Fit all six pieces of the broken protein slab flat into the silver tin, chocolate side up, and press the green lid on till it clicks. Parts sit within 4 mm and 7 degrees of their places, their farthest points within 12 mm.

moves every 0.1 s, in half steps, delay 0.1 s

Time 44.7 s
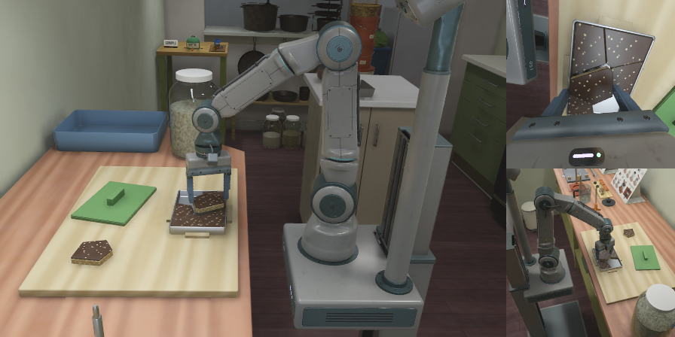C524 R475644521500600501404500472084e549538513

R500510500
R500512500
R502512499
R502510499
R502506499
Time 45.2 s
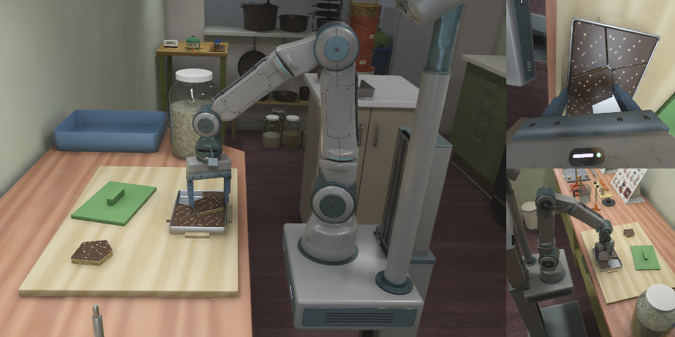C524 R475647521500600501404500472084e547538514

R502504499
hold
R500502500
hold
hold
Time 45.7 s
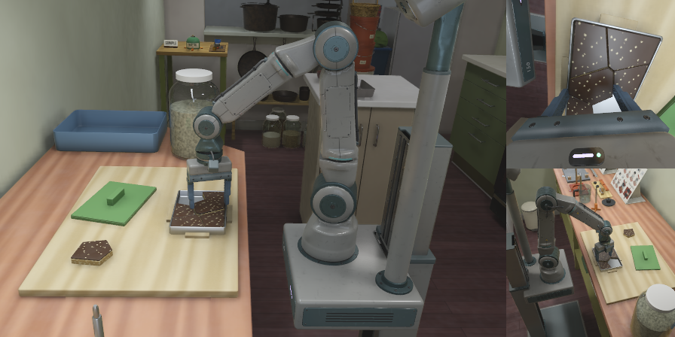C524 R475648521499600501404500472084e547538514

hold
R500500500500500500507
hold
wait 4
R501492502
R500486500500500500507
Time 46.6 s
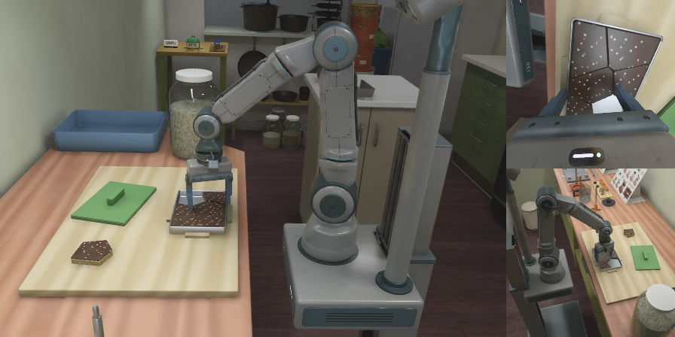C524 R475648521499600501404500472091e547538514

R492482491500498500500
R481484482
R463488469500496500500
R448492458500494500500
R435496445499492498500
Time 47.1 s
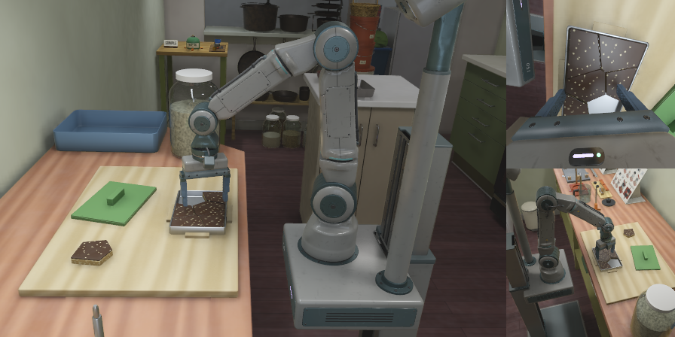C524 R472644517499600501405500470098e546538513

R428500438499490498500
R423500434498490501500
R423500434498492501500
R424500435500492500500
R424502435500490500500
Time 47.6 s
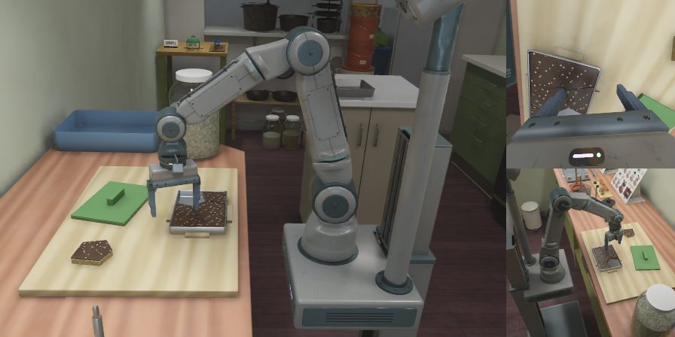C524 R453644502500600500407500463098e529542513

R424500435498490501500
R424500435499492503500
R424500435501492502500
R424502435500490500500
R424504435498490501500
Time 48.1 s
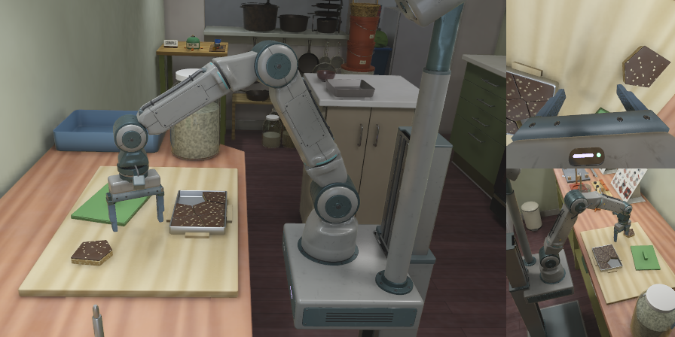C524 R434644485500600501411500455098e510550509

R425508437498492501500
R435512442500492500500
R447516453500494500500
R463514469499496503500
R476510482499496503500
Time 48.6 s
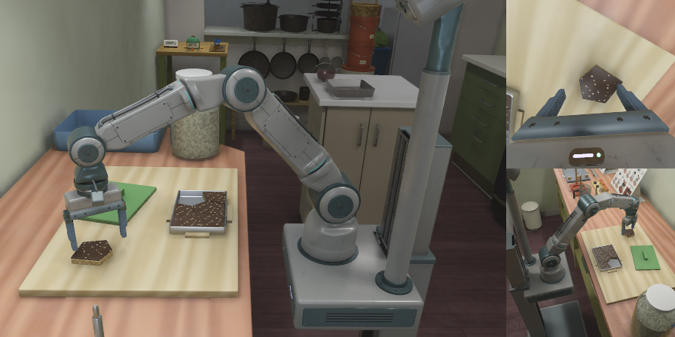C524 R416646469501600500414501449098e493562502

R487504492
hold
hold
hold
hold
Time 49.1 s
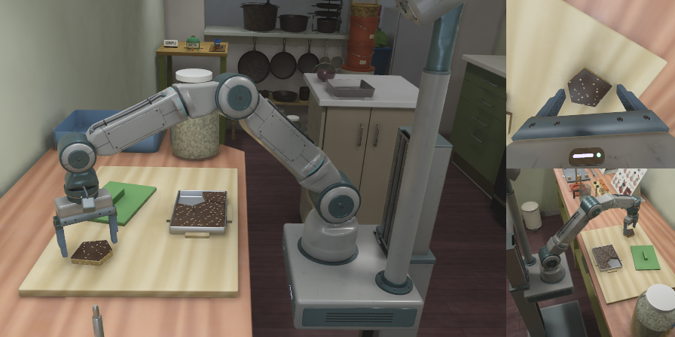C524 R413648467500600500415500447098e490565501

R500508500499502498497
R500514500
R500514500
R500510500500500500497
hold
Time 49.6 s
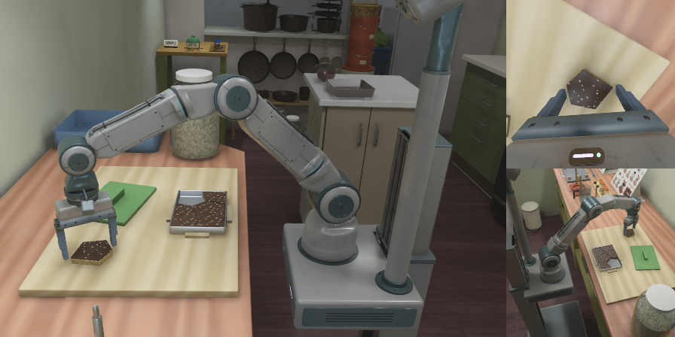C524 R413650467500600500415500448095e490566501

R500502500500500500497
hold
R500500500500500500497
hold
R500500500500500500497
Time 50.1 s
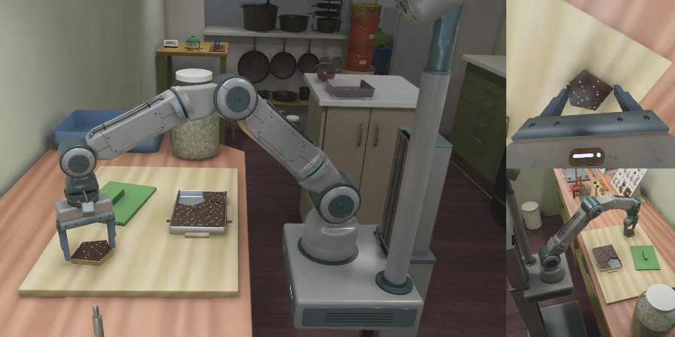C524 R413650466500600500415500448087e489566501

hold
R501500502500500500497
hold
R500500500500500500497
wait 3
R501486502
R502470503
R509458511498506501500
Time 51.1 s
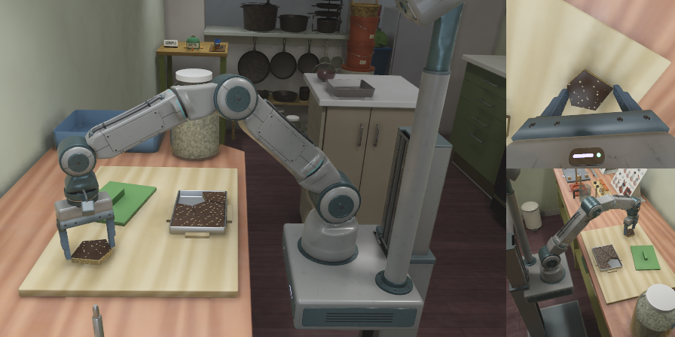C524 R413649467500600500415500448086e490566501

R517458522498516501500
R531468544500528500497
R544480562502538499500
R556490578500548500500
R563494588500554500500
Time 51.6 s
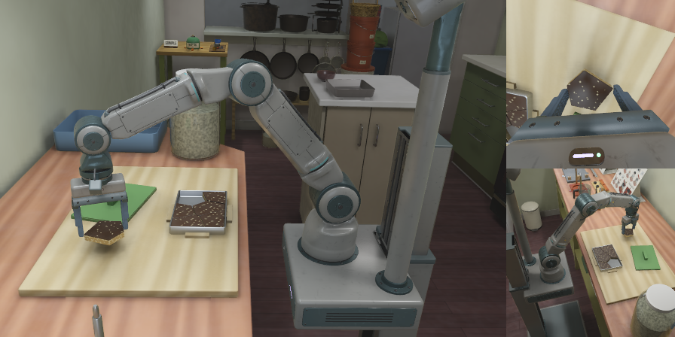C524 R420641477500600499405500468086e498558505

R566498593500556500500
R566498593502558499500
R567500590502558499500
R567498590499558498500
R566498593499556498500
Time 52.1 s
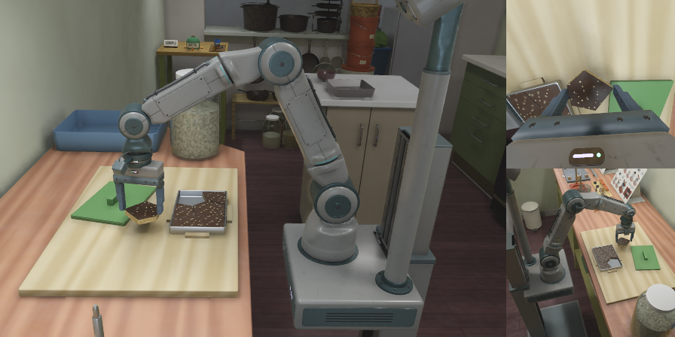C524 R437641500499600500402499519086e515547511

R566498593500556500500
R566500593502558499500
R566500588502556499500
R557502580499548498500
R547504565499540498500
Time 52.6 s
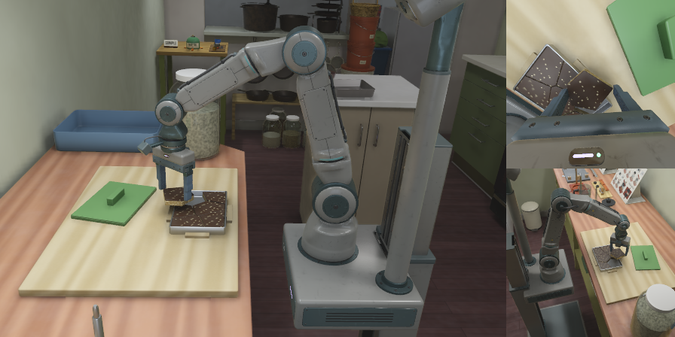C524 R454641524499600500424500564086e530541515

R533508546502530499500
R522510529502518499500
R510508515500508500500
R502508506
hold
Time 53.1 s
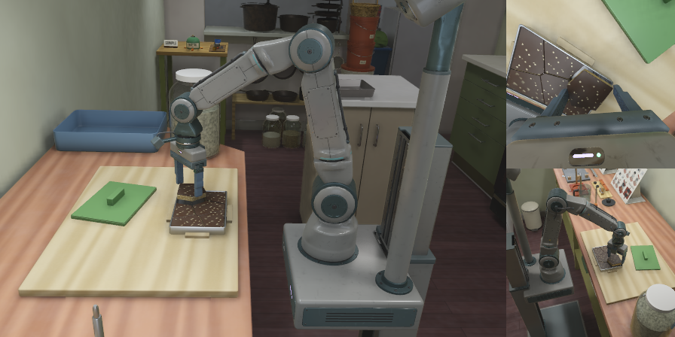C524 R460643533499600499438500578086e535540517

hold
hold
hold
R500500500502500499500
R500502500
R500504500
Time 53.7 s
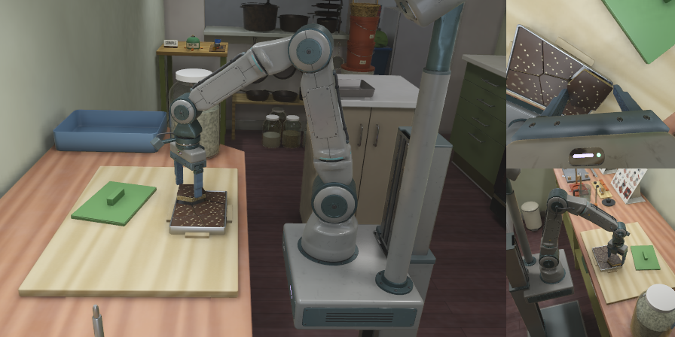C524 R460643533500600500437500578086e534540517

R501506502
R501508502
R500510500
R500510500
R500510500
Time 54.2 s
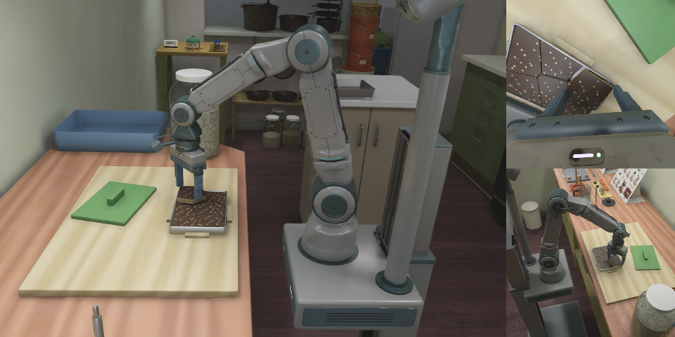C524 R460645533500600500437500578086e533541517

R500508500
R502508499
R502506499
R500504500
hold
